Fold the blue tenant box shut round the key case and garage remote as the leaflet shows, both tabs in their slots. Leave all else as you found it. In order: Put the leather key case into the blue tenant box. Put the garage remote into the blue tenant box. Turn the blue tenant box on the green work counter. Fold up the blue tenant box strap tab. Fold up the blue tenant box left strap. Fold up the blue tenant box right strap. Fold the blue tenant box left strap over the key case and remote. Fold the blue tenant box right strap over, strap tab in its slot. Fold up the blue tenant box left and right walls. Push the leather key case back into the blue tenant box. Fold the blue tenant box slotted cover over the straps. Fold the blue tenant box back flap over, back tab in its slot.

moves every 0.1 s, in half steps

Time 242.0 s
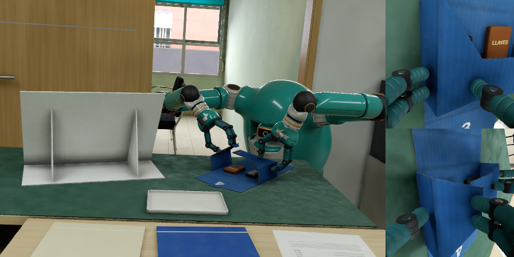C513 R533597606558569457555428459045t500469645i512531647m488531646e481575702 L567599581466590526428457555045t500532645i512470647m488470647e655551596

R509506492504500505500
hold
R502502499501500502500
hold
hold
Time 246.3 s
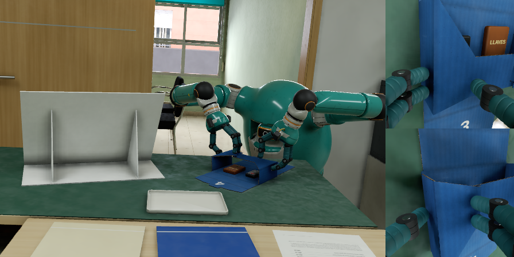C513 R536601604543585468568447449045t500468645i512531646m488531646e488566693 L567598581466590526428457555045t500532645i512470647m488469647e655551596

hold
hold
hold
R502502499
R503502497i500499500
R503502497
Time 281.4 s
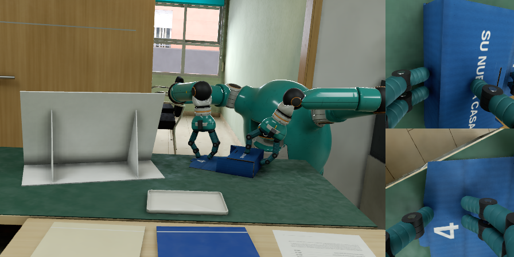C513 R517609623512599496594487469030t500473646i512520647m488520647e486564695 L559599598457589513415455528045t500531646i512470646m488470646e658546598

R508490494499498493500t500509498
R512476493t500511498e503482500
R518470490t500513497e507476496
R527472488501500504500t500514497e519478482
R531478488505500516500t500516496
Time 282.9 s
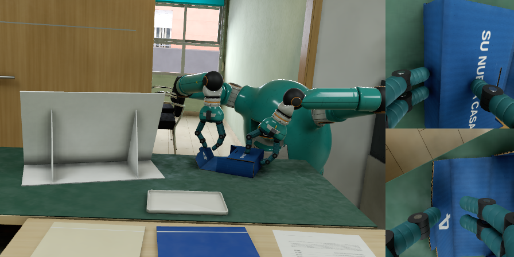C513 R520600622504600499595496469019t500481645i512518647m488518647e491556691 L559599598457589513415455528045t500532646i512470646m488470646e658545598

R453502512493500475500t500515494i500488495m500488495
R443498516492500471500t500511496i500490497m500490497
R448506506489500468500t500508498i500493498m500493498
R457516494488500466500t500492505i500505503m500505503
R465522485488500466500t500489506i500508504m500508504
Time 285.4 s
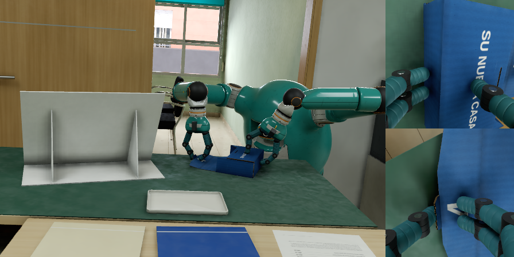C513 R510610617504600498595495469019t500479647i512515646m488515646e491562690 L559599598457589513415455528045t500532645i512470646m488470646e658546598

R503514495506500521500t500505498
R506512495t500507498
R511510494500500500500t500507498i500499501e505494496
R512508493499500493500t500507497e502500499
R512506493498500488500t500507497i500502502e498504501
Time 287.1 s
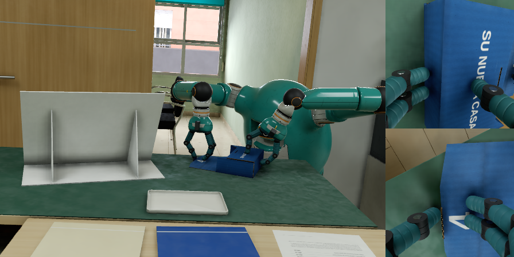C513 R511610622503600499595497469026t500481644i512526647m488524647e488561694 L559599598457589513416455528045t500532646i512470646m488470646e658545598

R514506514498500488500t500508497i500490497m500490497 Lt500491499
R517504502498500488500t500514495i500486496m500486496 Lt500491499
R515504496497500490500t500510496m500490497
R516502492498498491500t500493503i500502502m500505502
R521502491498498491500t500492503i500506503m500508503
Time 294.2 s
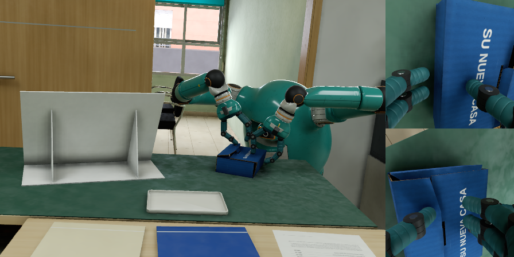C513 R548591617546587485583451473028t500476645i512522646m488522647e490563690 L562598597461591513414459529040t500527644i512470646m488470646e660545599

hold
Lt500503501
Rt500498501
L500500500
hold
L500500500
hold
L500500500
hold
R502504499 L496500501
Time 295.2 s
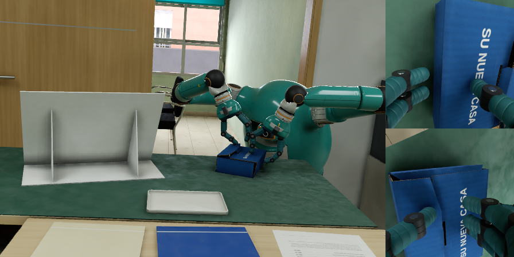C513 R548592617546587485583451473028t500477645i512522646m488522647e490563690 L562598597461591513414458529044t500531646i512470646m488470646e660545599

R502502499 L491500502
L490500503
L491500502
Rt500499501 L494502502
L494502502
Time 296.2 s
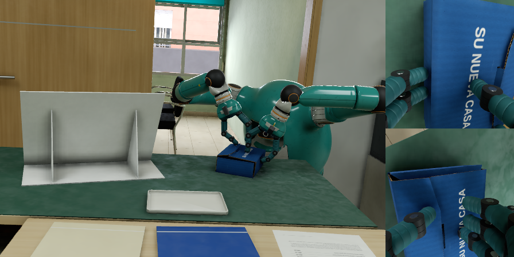C513 R548591617546587485583451473029t500476646i512522646m488522647e491563690 L559598599461591513414458529045t500531646i512469646m488469647e656545598

Rt500500499 L497500500
R499502498t500501500
hold
hold
R500504500 Lm500502500
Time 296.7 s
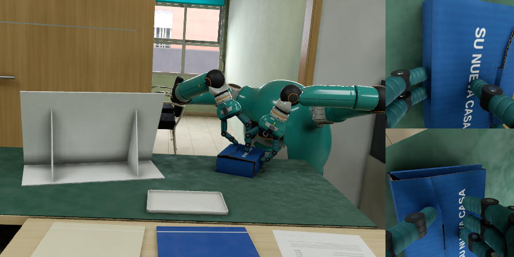C513 R548591617546587485583451473027t500477646i512522646m488522647e491563690 L559598599461591513414458529045t500531646i512469646m488469647e656545598

R502508499 L497502500
R502512499500500497500t500499500 L496502501
R504512499 L496502501
R504512499e498502501 L496500501
R504512499t500498500e497500505
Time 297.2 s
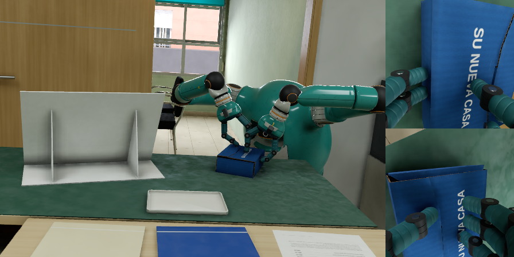C513 R548593617547587485583451473026t500479645i512522646m488522647e490564690 L558598599461591513414459529046t500531646i512469646m488468647e655545598

R502514499499500498500
R503516497t500496501 Lm500503500
R504514499 Li500502500
Rt500494502
Lm500504500
Rt500493503 Li500502500
R502508499t500492503 L500500500m500504499
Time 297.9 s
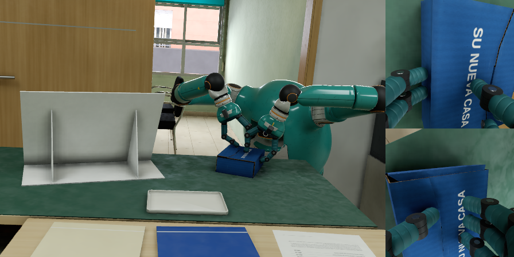C513 R548594617547587484582450473025t500480644i512522646m488522647e490564691 L558598599461591513413459529045t500531646i512469647m488469647e655545598

R496500501 L504490499i500502500
R490484503t500491503 L510474497i500502500
R481454508 L516448492i500501500m500501500e513482510
R479426509t500498500 L521426491i500499500m500498500e514478511
R478412511t500504499 L523414494i500499500e513474513
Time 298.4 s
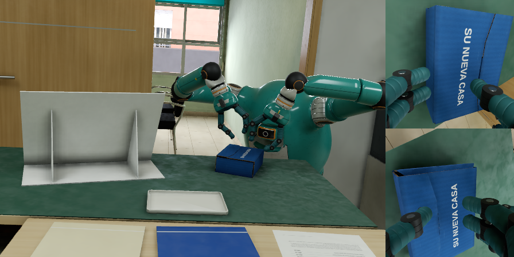C513 R544582618548587484582450473032t500472647i512522646m488522647e490559692 L562585598460591513414458529044t500531646i512470647m488471646e658542600

R476408509 L524410491
R476410509t500504499 L522408489
R479414509 L522416492
R487446506 L515448496
hold
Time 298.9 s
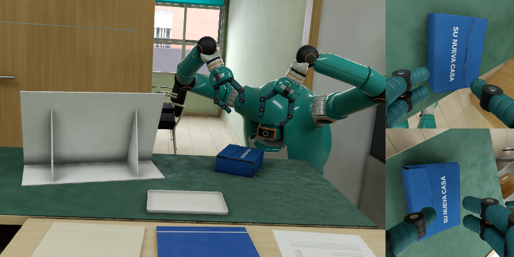C513 R539563620547587484582450473028t500477646i512522646m488522647e492548692 L568565596460591513414458529044t500531646i512470647m488470646e660537602

hold
hold
hold
L500500500
R503500500
R503498500
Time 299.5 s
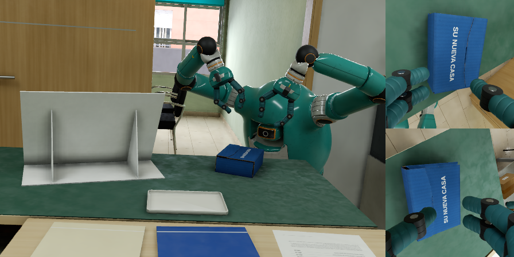C513 R539563620547587484582450473028t500477646i512522646m488522647e492548692 L567565596461591513414458529044t500531646i512470647m488470646e660537602

hold
hold
hold
hold
hold
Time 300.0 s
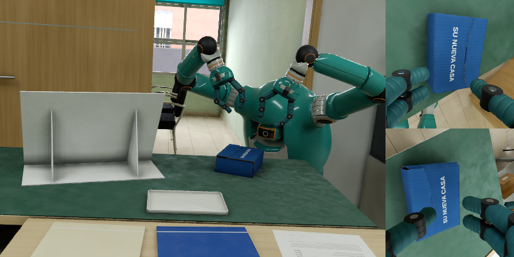C513 R539563620547587484582450473028t500477646i512522646m488522647e493548692 L567565596461591513414458529044t500531646i512470647m488470646e660537602

hold
hold
hold
hold
hold
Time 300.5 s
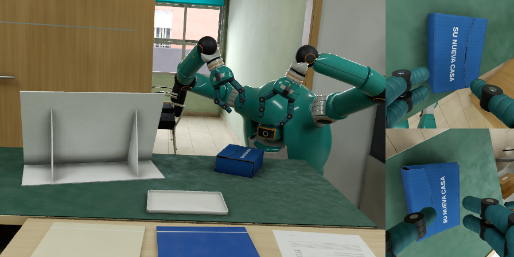C513 R539563620547587484582450473028t500477646i512522646m488522647e493548692 L567565596461591513414458529044t500531646i512470647m488470646e660537602

done
